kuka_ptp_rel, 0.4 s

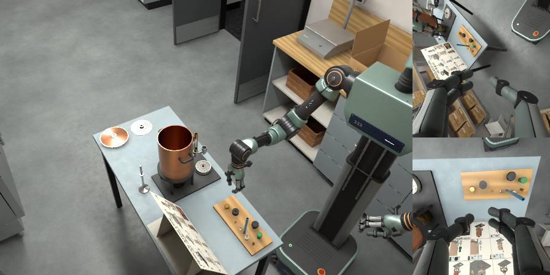R joints 21 17 84 18 -101 -83, 541 -348 1029, 8 1 -100, 15 99 3, 25, tips 0 -21 146, 12 20 146, -12 20 147. L joints 5 37 131 69 -97 -23, 419 194 1208, 22 -53 -82, -43 70 -57, 28, tips 0 23 145, 12 -22 147, -12 -22 146. Torso joints 932. Base. Camera 1311 236 2363, -48 -49 -73, -73 68 3

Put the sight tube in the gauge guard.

R: PTP_REL {A1 -0.07, A2 -14.58, A3 -4.80, A4 -14.88, A5 6.84, A6 -5.21}
R: GRIP(24.9)
L: GRIP(28.8)
